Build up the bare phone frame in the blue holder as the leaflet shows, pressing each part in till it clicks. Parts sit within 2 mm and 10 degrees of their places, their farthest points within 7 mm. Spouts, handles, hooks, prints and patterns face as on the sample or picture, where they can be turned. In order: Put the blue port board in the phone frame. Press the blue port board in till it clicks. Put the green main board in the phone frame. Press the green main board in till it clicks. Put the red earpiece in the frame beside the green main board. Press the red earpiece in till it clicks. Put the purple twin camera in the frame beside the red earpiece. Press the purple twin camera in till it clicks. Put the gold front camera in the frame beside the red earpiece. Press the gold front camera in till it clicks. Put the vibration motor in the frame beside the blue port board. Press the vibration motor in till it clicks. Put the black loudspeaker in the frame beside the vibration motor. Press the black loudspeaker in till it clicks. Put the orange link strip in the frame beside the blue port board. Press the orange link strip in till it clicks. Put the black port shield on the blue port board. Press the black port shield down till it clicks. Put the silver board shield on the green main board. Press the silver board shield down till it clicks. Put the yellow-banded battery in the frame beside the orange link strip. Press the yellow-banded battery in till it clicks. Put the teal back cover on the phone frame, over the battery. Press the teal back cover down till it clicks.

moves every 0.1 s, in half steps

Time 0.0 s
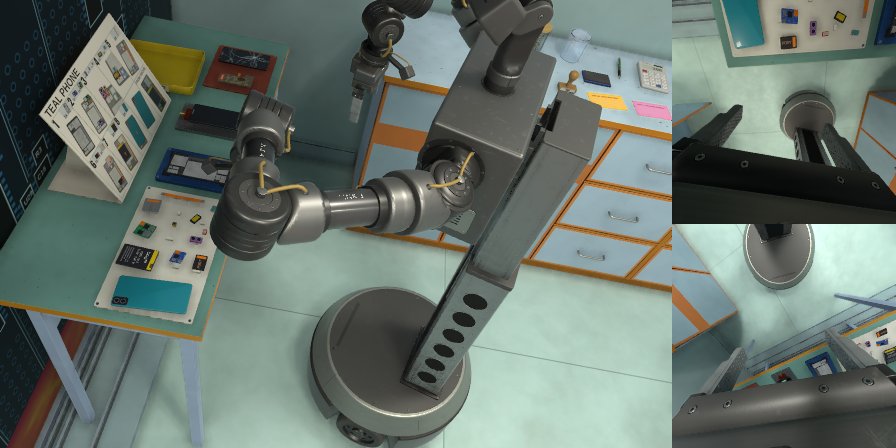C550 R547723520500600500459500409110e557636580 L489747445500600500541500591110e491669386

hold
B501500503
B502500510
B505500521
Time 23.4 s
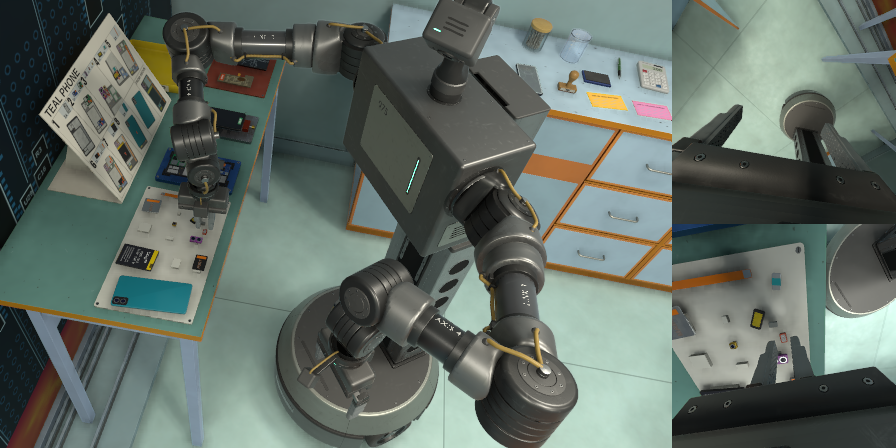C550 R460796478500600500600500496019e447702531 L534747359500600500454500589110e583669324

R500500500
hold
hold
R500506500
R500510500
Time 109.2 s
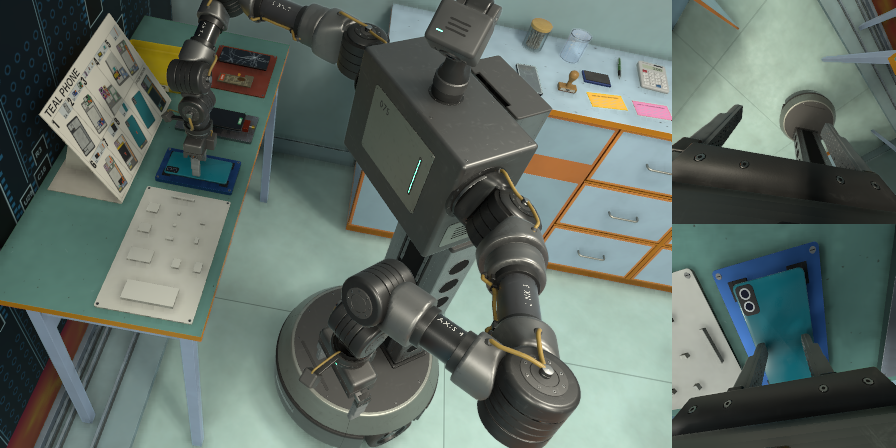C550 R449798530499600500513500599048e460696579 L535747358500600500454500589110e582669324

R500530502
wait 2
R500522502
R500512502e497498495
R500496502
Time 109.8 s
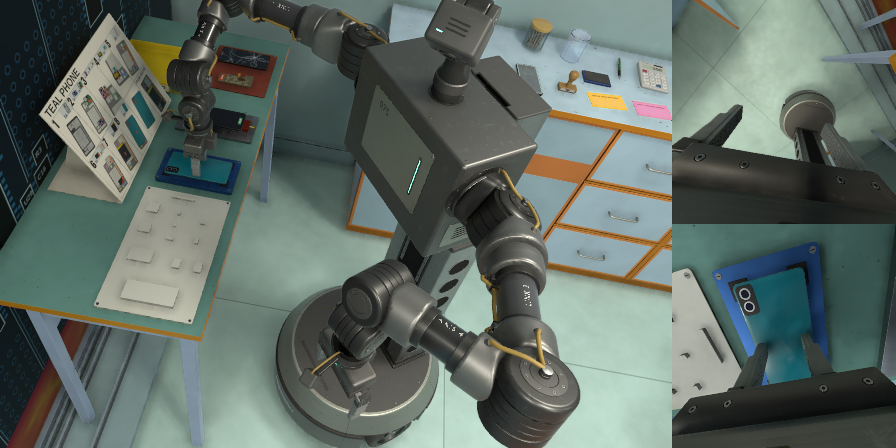C550 R449798530499600500513500599048e460696579 L535747358500600500454500589110e583669324

R500476500500500500540
R508452499500500500540
R519438497500500500540
R529438497500500500540
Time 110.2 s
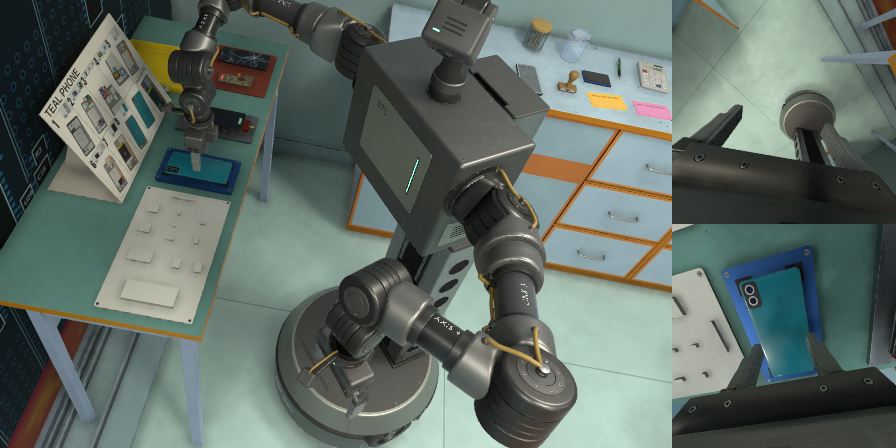C550 R451790529500600500513500599067e462692581 L534747359500600500454500589110e583669324

R535442496500500500540
R538446495500500500529
R538452495
R531466496e502480498
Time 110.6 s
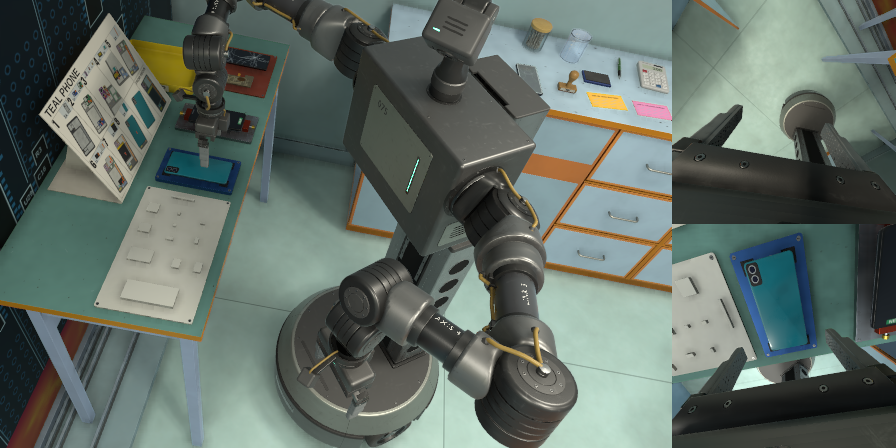C550 R458779528499600500513501599110e464687584 L534747359500600500454500589110e583669324

R523478498e501482496
R513490498e500488500
Re500500500
hold
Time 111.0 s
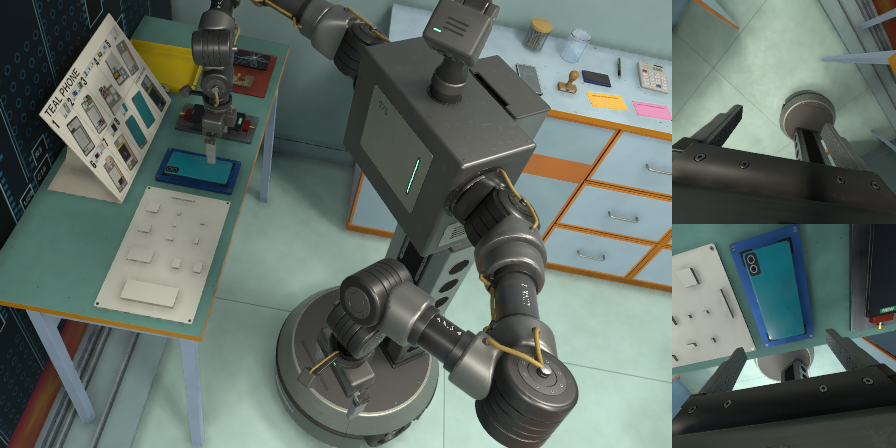C550 R462776528499600500513500599110e464685584 L534747359500600500454500589110e583669324

hold
hold
hold
hold
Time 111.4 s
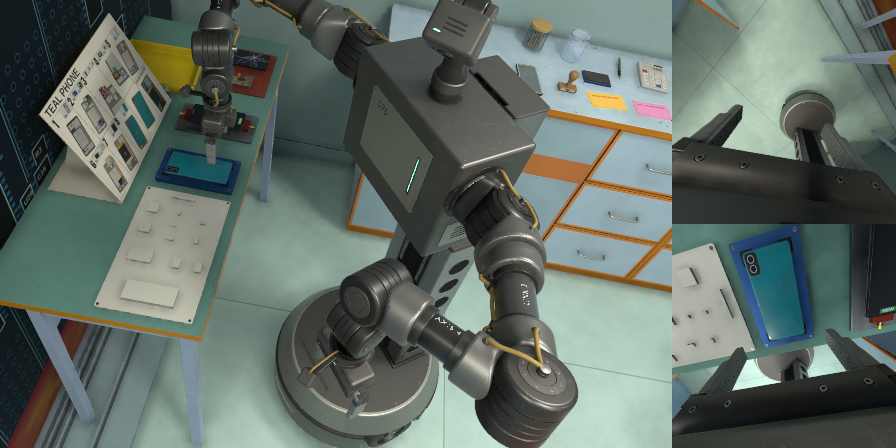C550 R462776528500600500513500599110e464685584 L534747359500600500454500589110e583669324

hold
hold
hold
hold
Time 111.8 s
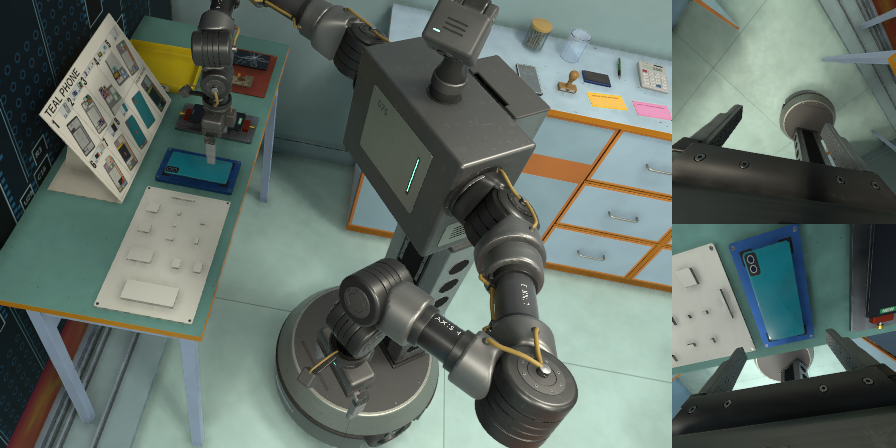C550 R462776528500600500513500599110e464685584 L534747359500600500454500589110e583669324

done
